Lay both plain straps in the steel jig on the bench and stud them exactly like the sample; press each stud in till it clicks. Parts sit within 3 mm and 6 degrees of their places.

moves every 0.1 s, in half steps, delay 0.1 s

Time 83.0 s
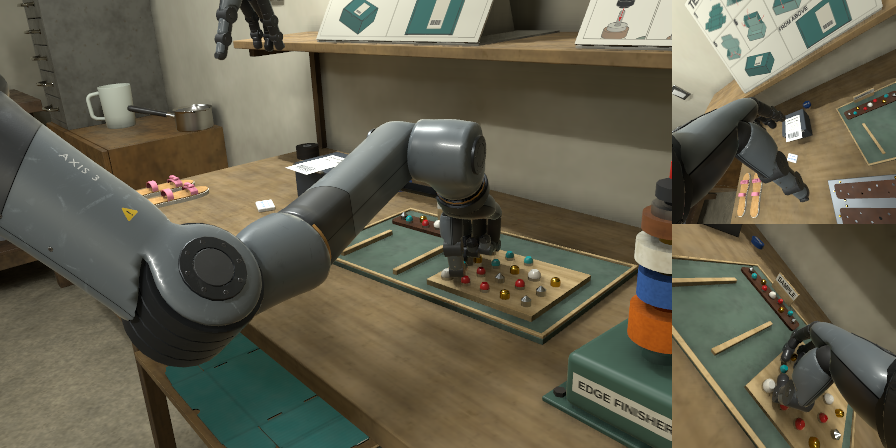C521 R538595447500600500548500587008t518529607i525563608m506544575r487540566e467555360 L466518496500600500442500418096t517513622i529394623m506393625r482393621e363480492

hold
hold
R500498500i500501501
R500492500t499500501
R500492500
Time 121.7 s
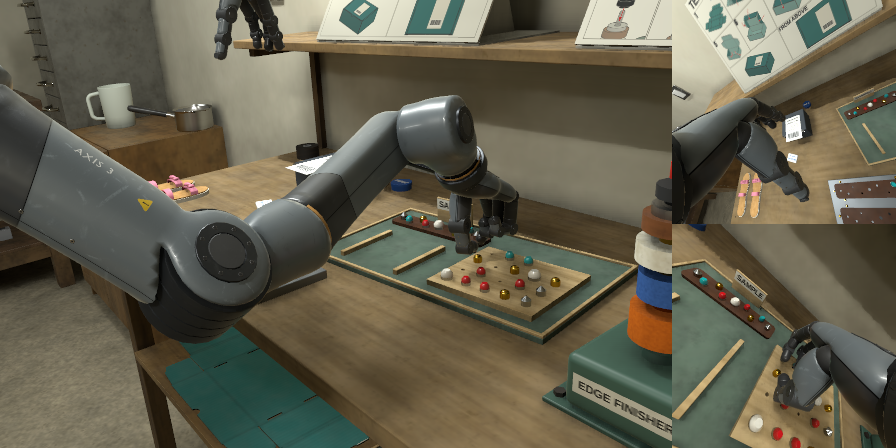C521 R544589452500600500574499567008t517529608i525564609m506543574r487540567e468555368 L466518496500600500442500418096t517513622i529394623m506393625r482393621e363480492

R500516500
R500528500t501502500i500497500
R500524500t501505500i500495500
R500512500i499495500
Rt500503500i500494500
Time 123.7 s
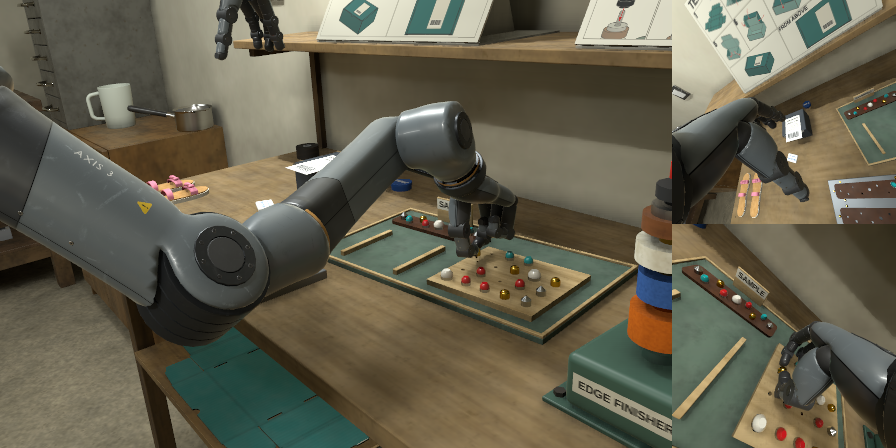C521 R543589452500600501574499567000t517533607i525556609m506544567r487541560e467555367 L466518496500600499442500418096t517513622i529394623m506393625r482393621e363480492

R421482514500502500500
R400490518500504500500e470528476
R392496520500504498500t501504499
R388500519500504498500t501505498i500495497m500500499r500501499
R388502519500504500500m500500498r500501498
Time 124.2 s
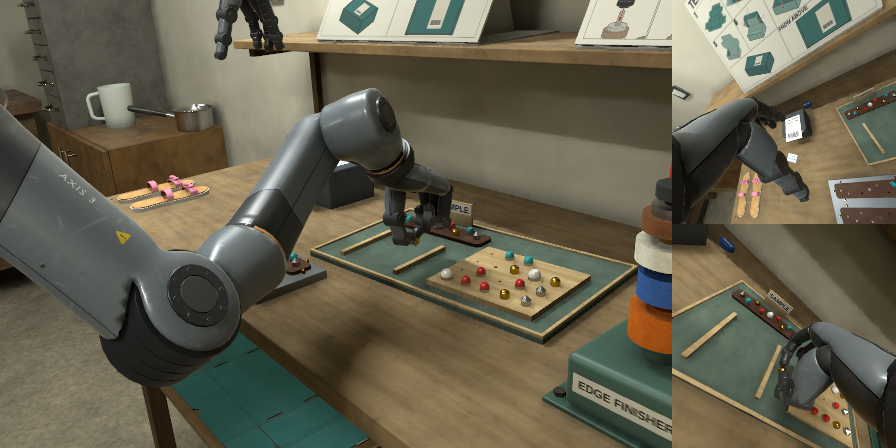C521 R517586457502600501576498564000t517533608i525556609m506544567r487541559e459563362 L466518496500600499442500418096t517513622i529394623m506393625r482393621e363480492

R390502519502504500500t501506498i500494497m500500497
R390500519502504500500t501506497r500501498
R388500519500504500500
R390500519500504500500
R400502518500506498500e469516510
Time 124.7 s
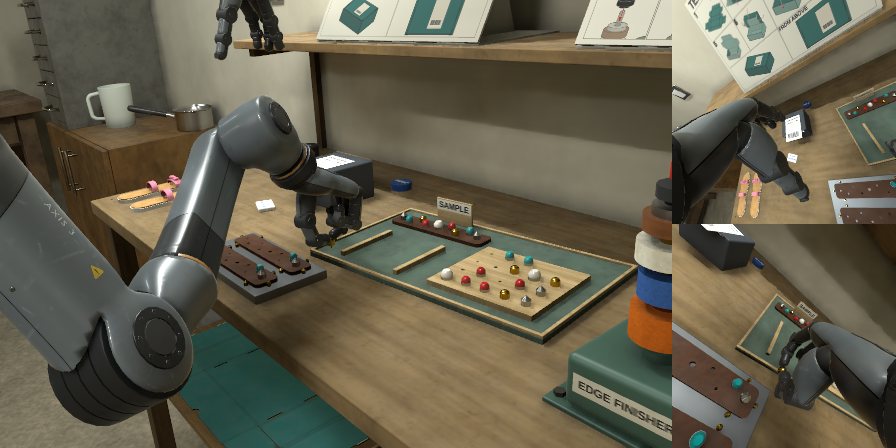C521 R487586462503600502579496561000t517534607i525556609m506544564r486543557e448570362 L466518496500600499442500418096t517513622i529394623m506393625r482393621e363480492

R415508515e475512508
R443516510502502500500
R469522506502502500500
R488516503500502500500t501505498m500501499
Rt501503499i500496498
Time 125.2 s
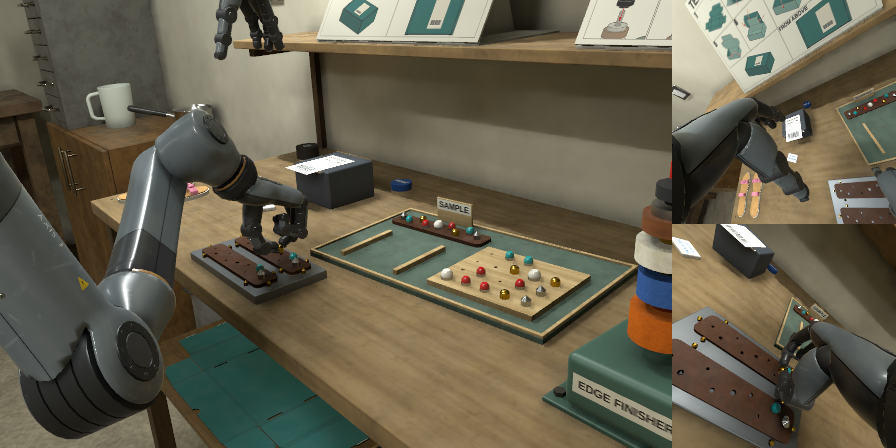C521 R473590464505600503581494558000t517534607i525556609m506545564r486543557e443573363 L466518496500600500442500418096t517513622i529394623m506393625r482393621e363480492

Rm500500501r500499501
Rm500499503r500499502
hold
R498504500t501504498i500495497m500500501
R496510500t501505498i500494497m500500499r500500499
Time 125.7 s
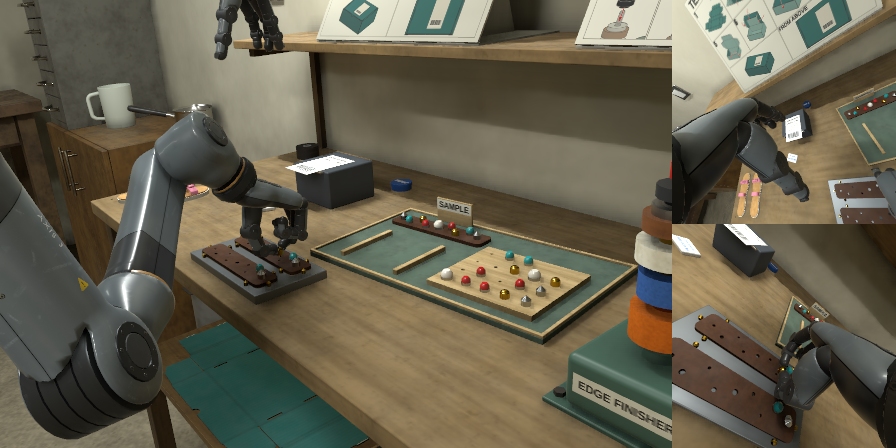C521 R473590464505600503581495558000t517533608i525556609m506544566r487542558e443573363 L466518496500600500442500418096t517513622i529394623m506393625r482393621e363480492

R496514500
R498514500m500500498r500501499
R500510500r500501499
Rt501506498
Ri500493496
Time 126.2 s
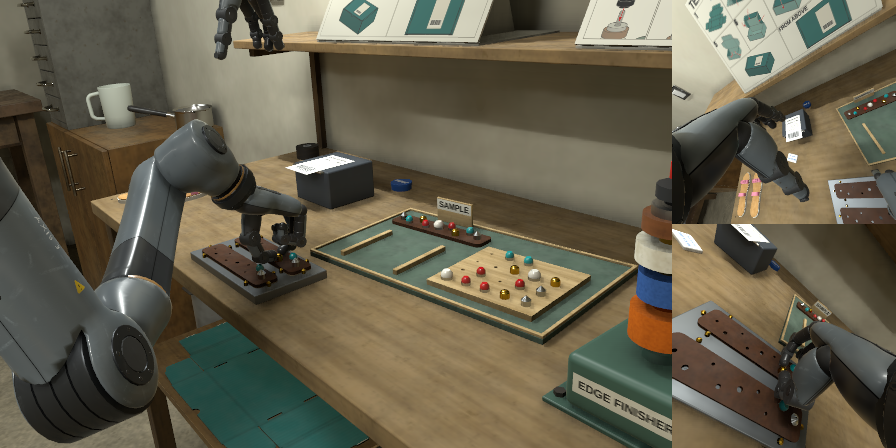C521 R473593464505600503581494558000t517534607i525556610m506544564r486543557e442573362 L466518496500600500442500418096t517513622i529394623m506393625r482393621e363480492

R500504500t501508497i499492495
Rt501509496i499491494
R500508500t501510496i499490494
R500510500i499489493
hold
R500510500
hold
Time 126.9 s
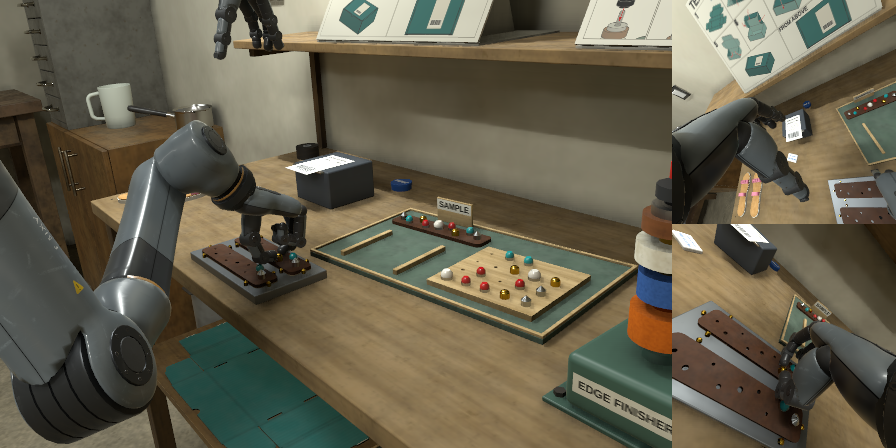C521 R473593465505600503581494558000t517534607i525556609m506544564r486543557e442573362 L465518496501600500442500418096t517513622i529394623m506393625r482393621e363480492

hold
R500506500t501505498i499494497
R500500500t501500500i500499500
R500498500t500499500i500501500
R500496500t500498500i500502500
R500490500t500497500i500503500
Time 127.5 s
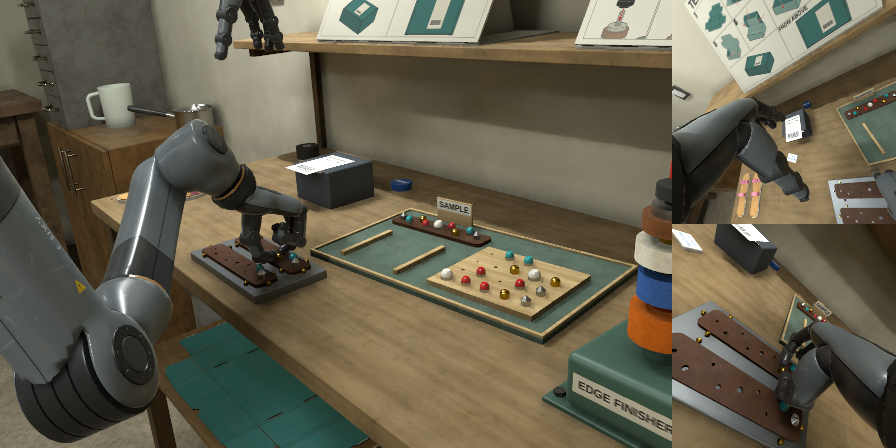C521 R473593465504600503581495558001t517533607i525556610m506544564r486543557e442573362 L466518496500600499442500418096t517513622i529394623m506393625r482393621e363480492

R502482500t500496500i501506500m500500502r500499501
R508476495500496500500i500506499m500499506r500499505
R521472488500492502500t500499500m500499507r500497506
R550480472498490502500m500500507r500498506
R576488458498486500500m500500505r500499505
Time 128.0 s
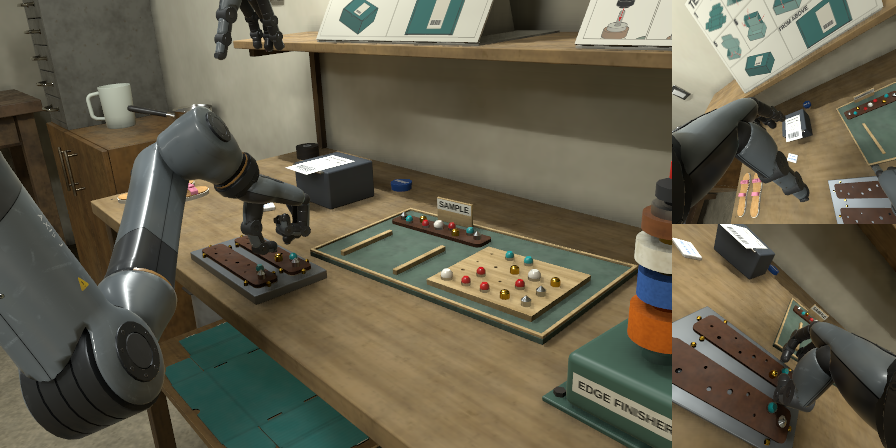C521 R476587463504600503579495562008t517529607i525563609m506543570r487540562e445571361 L466518496500600499442500418096t517513622i529394623m506393625r482393621e363480492

R588496451500486500500
R590498451500486502500m500500502r500500502
R588500453498486502500e533472456
R588500451498486500500
R590500451500486500500
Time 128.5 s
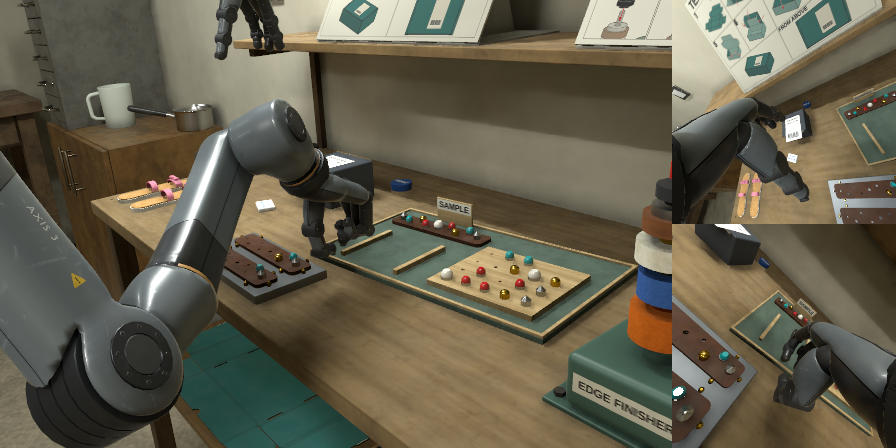C521 R500587450502600501569497572008t517529607i525563609m506544575r487540566e453565349 L466518496500600500442500418096t517513622i529394623m506393625r482393621e363480492

R590500451500486500500
R588500451500486500500
R588500451498486502500
R590498451498486502500
R590498451500486500500
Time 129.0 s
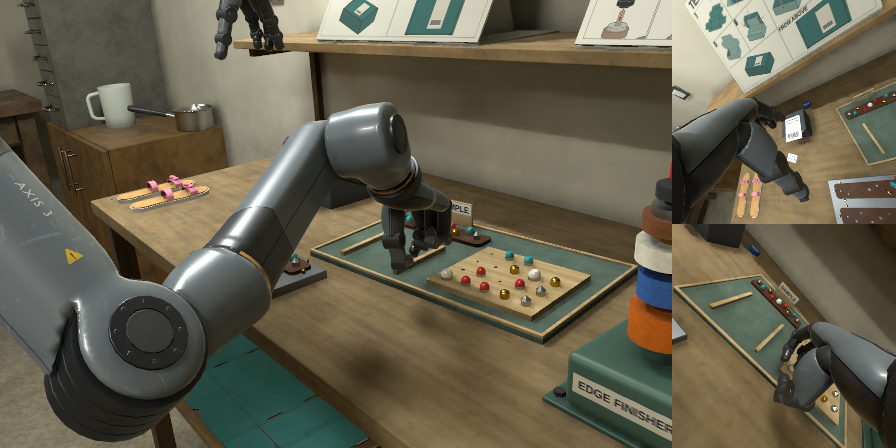C521 R525587436501600501559499581008t517529607i525563609m506544575r487540566e461556343 L466518496500600500442500418096t517513622i529394623m506393625r482393621e363480492

R588500451500486500500
R584504452498486500500
R563512465498488500500
R538518479500492500500
R517512491
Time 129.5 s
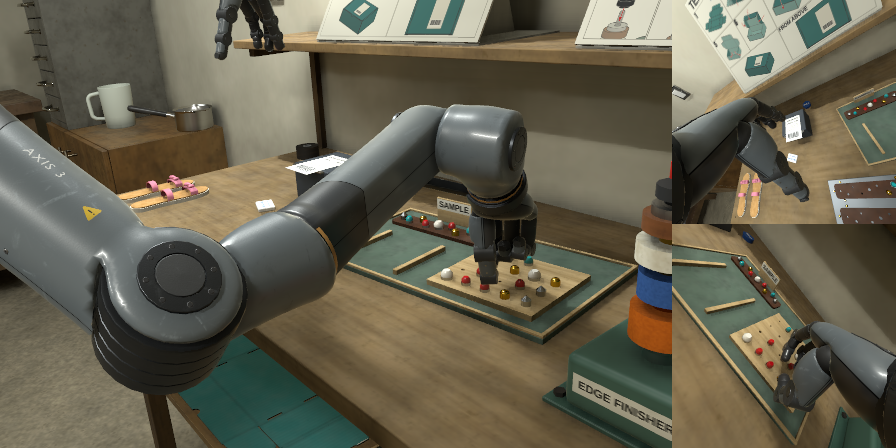C521 R545588425500600500548500588008t517529607i525563609m506544575r487540566e468549345 L466518496500600500442500418096t517513622i529394623m506393625r482393621e363480492

hold
R498500500
hold
hold
hold
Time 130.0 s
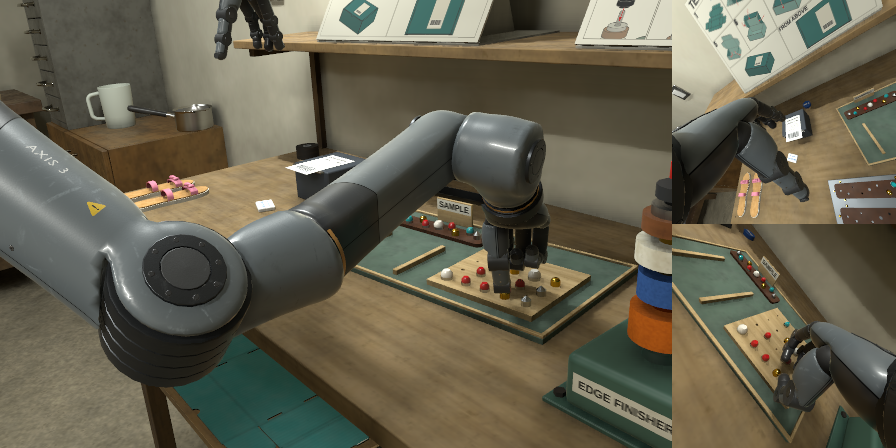C521 R546589424500600501547499588008t517529607i525563609m506544575r487540566e468549345 L466518496500600500442500418096t517513622i529394623m506393625r482393621e363480492

R500516502498498500500
R500530502t501502500i500498500
R500526500t501504500i500495500
R500512500
R500504500t500503500i500495500
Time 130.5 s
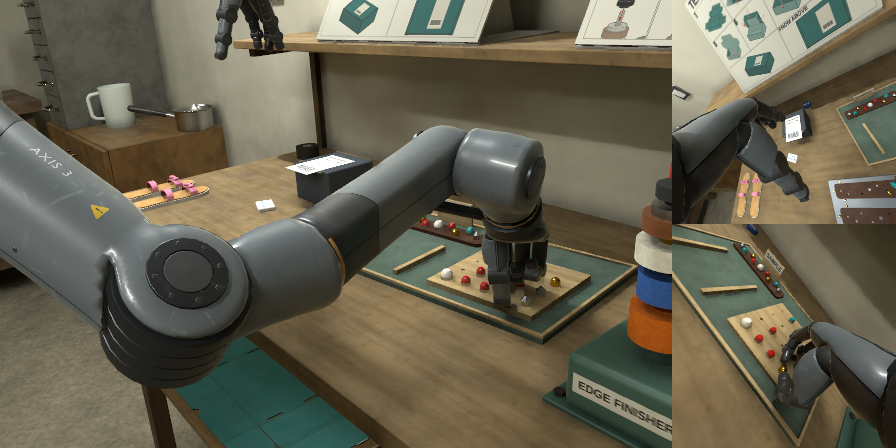C521 R547594424500600500546500589002t518532607i525559609m506544575r487540566e468550346 L466518496500600500442500418096t517513622i529394623m506393625r482393621e363480492

Ri500495500
Rt500499500i500501500
Rt500500499i500499499
Rt501502498i500497498m500500497r500501498
Rt501504498i500495497r500500497
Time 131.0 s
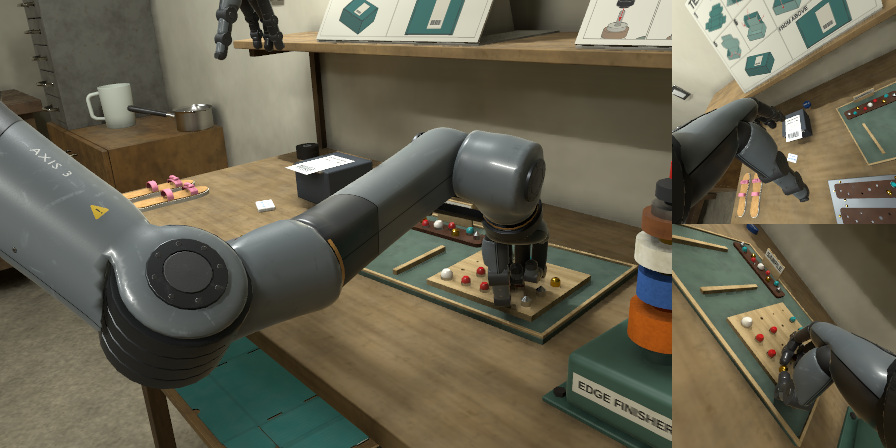C521 R547595424500600500546500589001t517533607i525557608m506544574r487540566e468550346 L466518496500600500442500418096t517513622i529394623m506393625r482393621e363480492

Rm500500497r500500497
Rt500505499i499494498m500500497r500500497
Rt500504499i499495498m500500497r500500497
R500498500t500502500i500497499m500500497r500500497
Ri500498499m500500497
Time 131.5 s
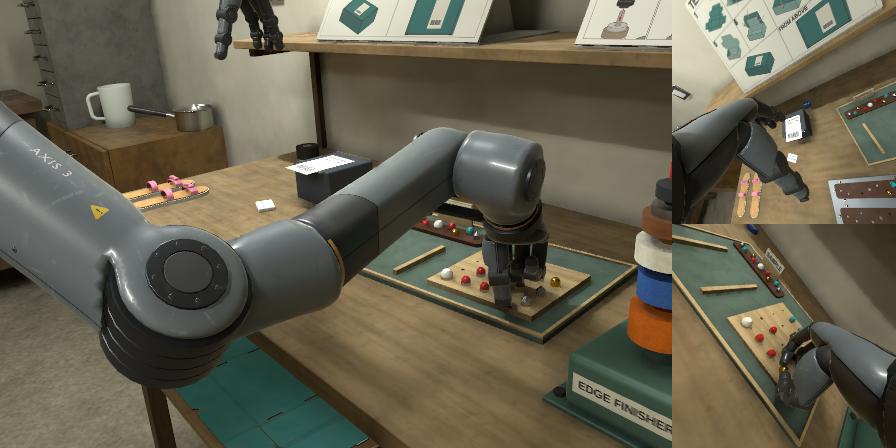C521 R547594424500600500546500589000t517533607i525556609m506544569r487540561e468550346 L466518496500600500442500418096t517513622i529394623m506393625r482393621e363480492

Rr500501499
R500498500
R500492500
R498484500
R496472502
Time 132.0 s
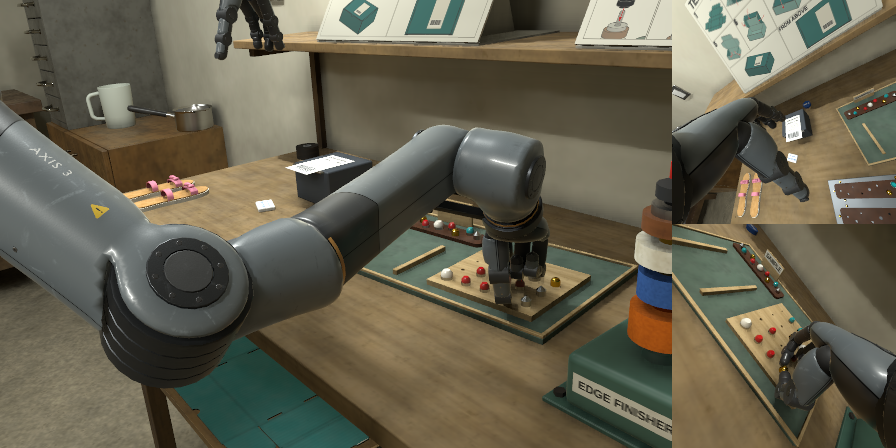C521 R547593424500600500546500589000t517533607i525556609m506544567r487541560e468550346 L466518496500600500442500418096t517513622i529394623m506393625r482393621e363480492

R488466505
R457470517502504500500
R424480528502508500500
R407490533500510500500t501503499i500496498m500500501
R403496535500512500500m500501500
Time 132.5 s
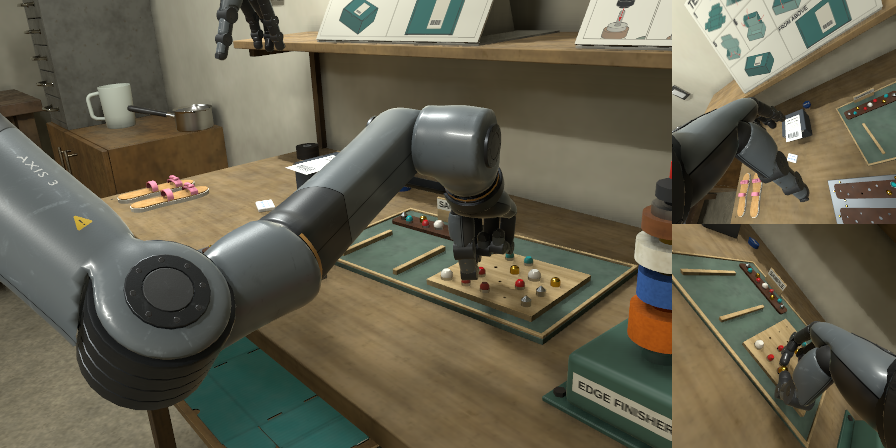C521 R535586429501600501550499587000t517533607i525556609m506544567r487541560e465551342 L466518496500600499442500418096t517513622i529394623m506393625r482393621e363480492

R403500537502514500500t501504499i500495498m500501499r500501499
R403502537502514500500t501505498m500501498r500501498
R403502537500514500500i499494497m500500497
R403500537500514498500t501506498r500501498
R403498537502514498500
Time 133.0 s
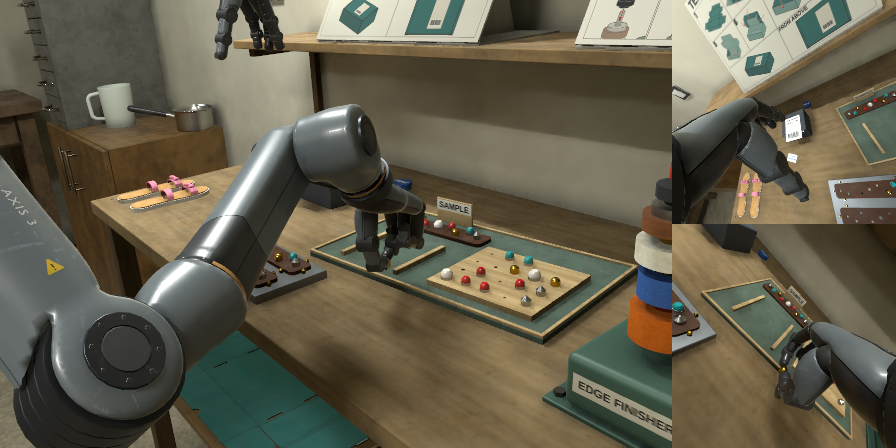C521 R506586439502600501563498578000t517533607i525556609m506545564r487542558e453561340 L466518496500600499442500418096t517513622i529394623m506393625r482393621e363480492

R403500537502514500500
R405500535500514500500
R405500535500514500500
R403500537500514500500
R405500537500514500500
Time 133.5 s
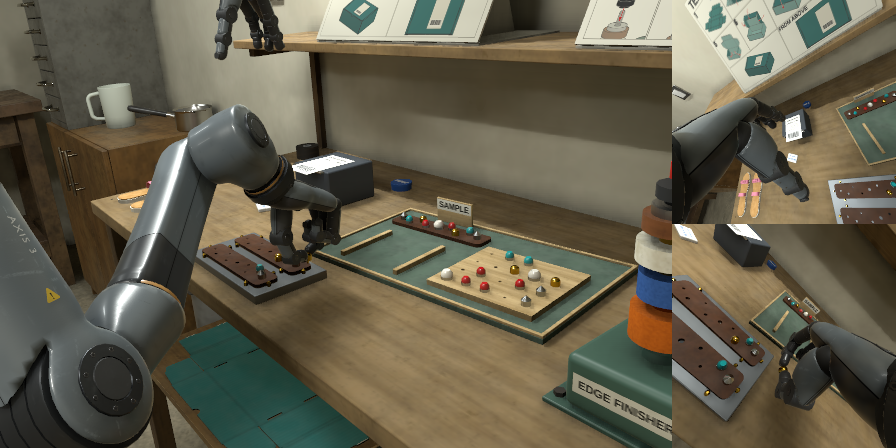C521 R479586449503600502573496568000t517534607i525556609m506544564r486543557e445569347 L466518496500600500442500418096t517513622i529394623m506393625r482393621e363480492

R411502533502514500500
R419508530502514500500
R444516520500510500500
R471522510500508500500
R490516503
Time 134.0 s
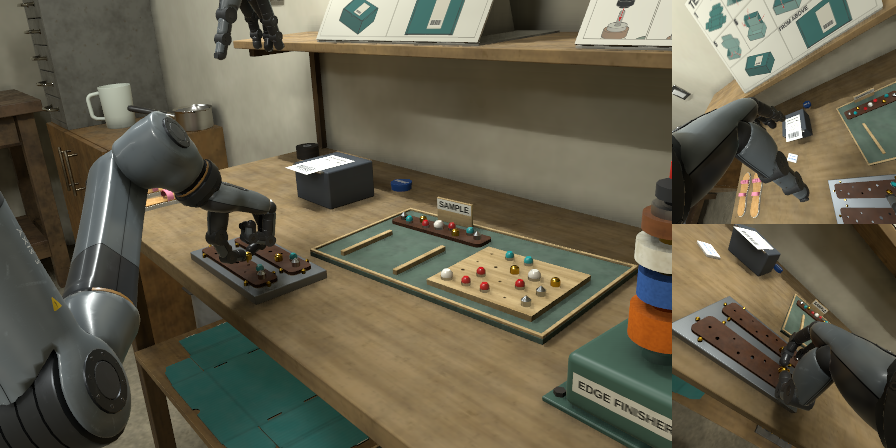C521 R462589456504600503580495559000t517534607i525556609m506544564r486543557e437574355 L466518496500600499442500418096t517513622i529394623m506393625r482393621e363480492

Rt502504499i500495497
R500500500t501502499i500497497m500500501r500499501
Ri500497498m500500502r500499502
R500500500t501503499i500496498
R498506502t501504499i500495498
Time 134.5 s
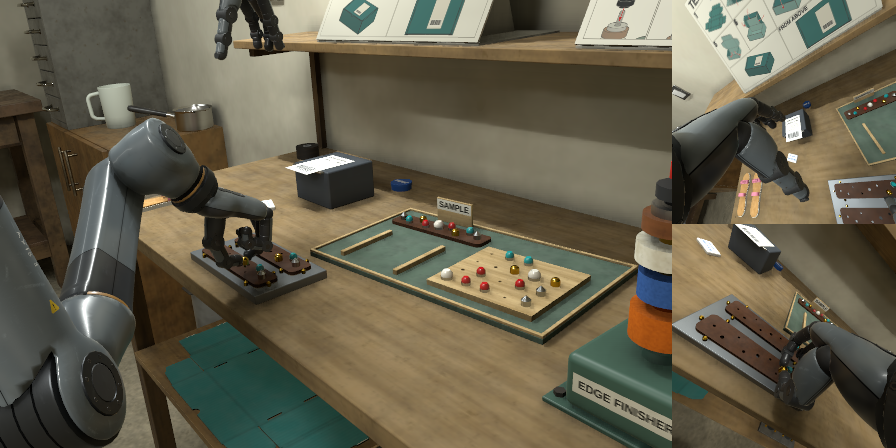C521 R461590456504600503581495559000t517533607i525556609m506544566r487542558e437574355 L466518496500600500442500418096t517513622i529394623m506393625r482393621e363480492

R498512502t501505498i500495497m500500499r500500499
R498514502
R498514500
R498510500m500500499r500501499
R500504500
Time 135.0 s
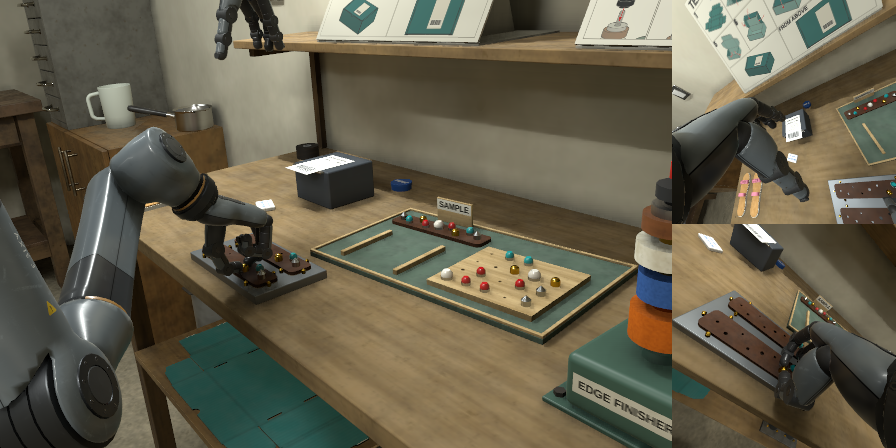C521 R461593456504600503581495559000t517533607i525556609m506544565r487542557e436574354 L466518496500600499442500418096t517513622i529394623m506393625r482393621e363480492

hold
hold
R500506500
R500510500t501506498i499494497
R500510500t501507497i499493496
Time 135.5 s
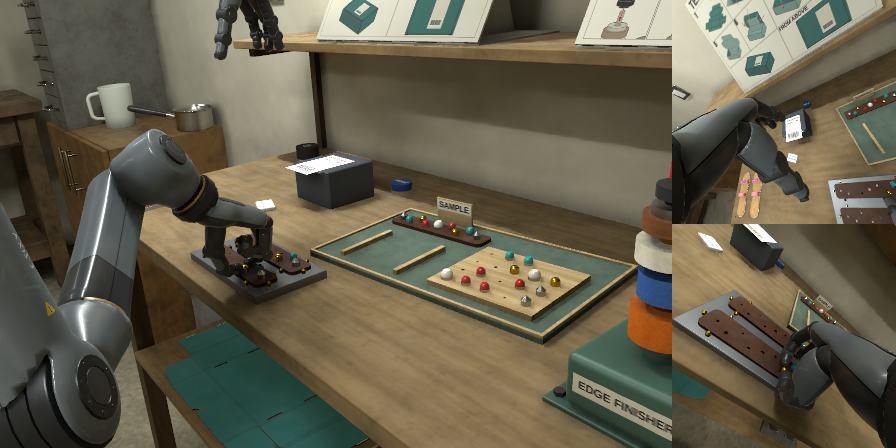C521 R461594456504600503581495559000t517533607i525556609m506544564r486543557e436574354 L466518496500600500442500418096t517513622i529394623m506393625r482393621e363480492

Rt502508497i500492496
Rt502509497i499491496
Rt502511496i499490495
Rt502508497i500492496
R500504500t501503499i500497499
R500500500t500499500i500501500
R500498500t500498500
R500496500t500498500i500503500
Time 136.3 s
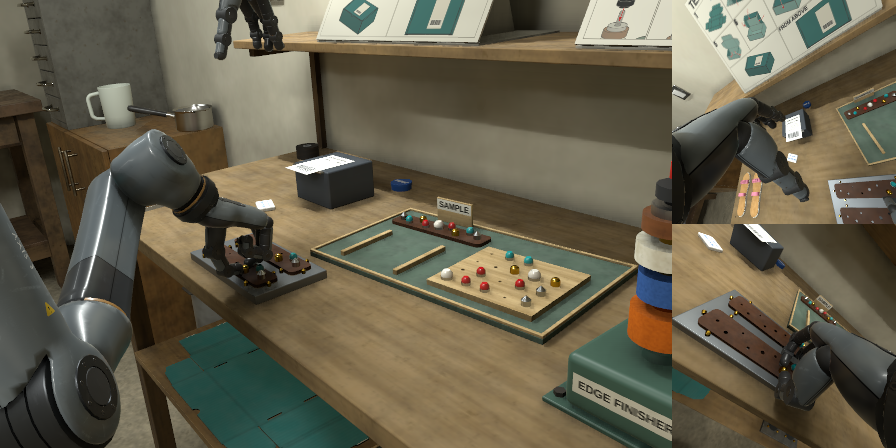C521 R461594456504600503581495559001t517532607i525556609m506544564r486543557e436574354 L466518496500600499442500418096t517513622i529394623m506393625r482393621e363480492

R500490500t500497500i500503500
R502482500t500496500i500506500m500500502r500499501
R508474499500496500500t500498500m500499506r500499505
R523472494498490500500i500504500m500500506r500497507
R555478484498488500500m500500506r500498507
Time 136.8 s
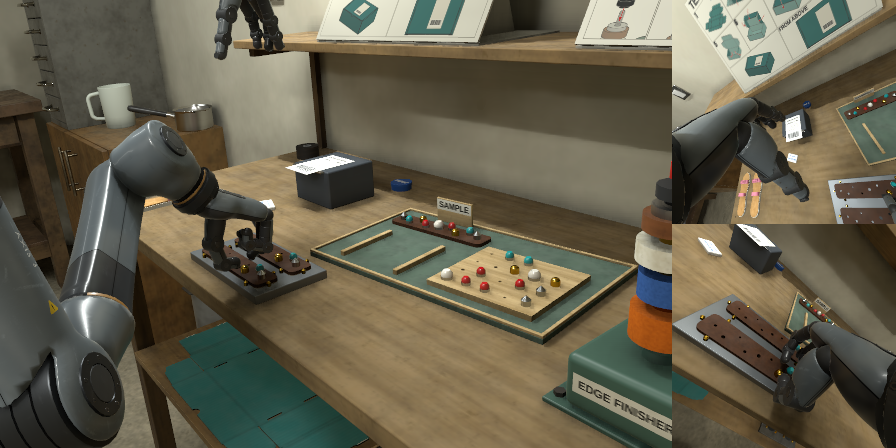C521 R462589456504600503579495561008t517529607i525562609m506544568r487542560e438574354 L466518496500600499442500418096t517513622i529394623m506393625r482393621e363480492

R586486477498486502500m500500505
R603494472500484502500m500500504r500500503e543472465
R607498470500484500500
R607500468500484500500
R607500470498484500500
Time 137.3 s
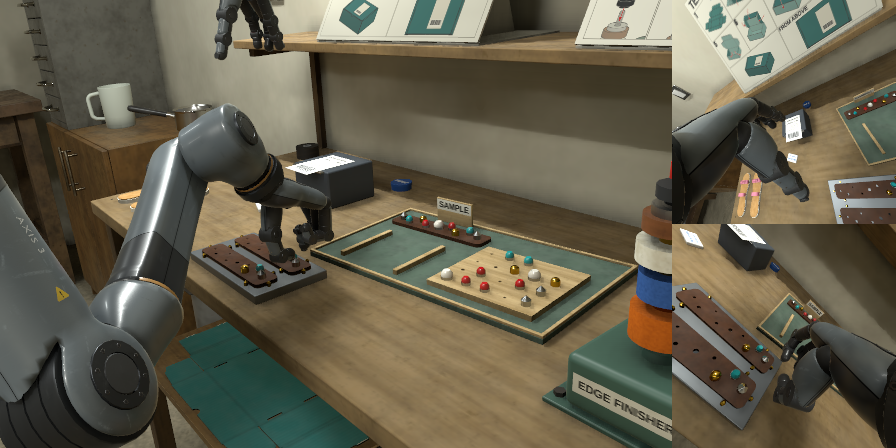C521 R487587449503600502570497572009t517529607i525564609m506544574r487540566e449567346 L466518496500600500442500418096t517513622i529394623m506393625r482393621e363480492

R609500470498484500500
R609498470500484502500
R609500468500484502500
R607500470500484500500
R605500470500484500500
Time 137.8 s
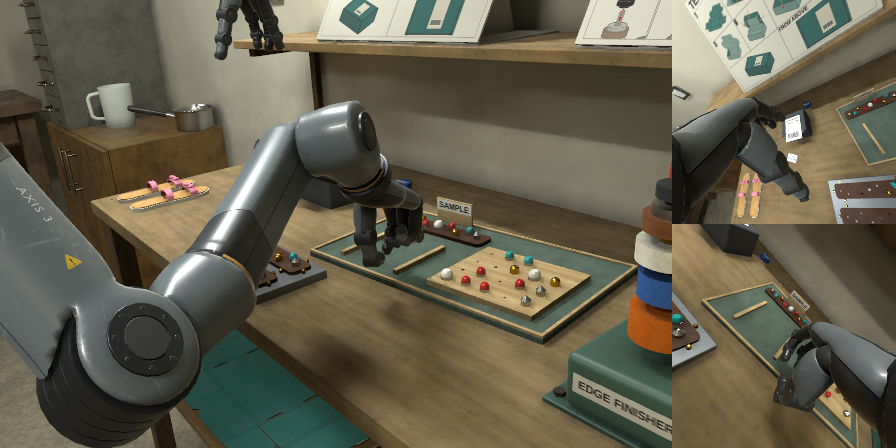C521 R517587441501600501557499582009t517529607i525564609m506544574r487540567e460558345 L466518496500600500442500418096t517513622i529394623m506393625r482393621e363480492

R601504472498486500500
R574512480498488500500
R543518487500490500500
R517514493
R502504498500498498500
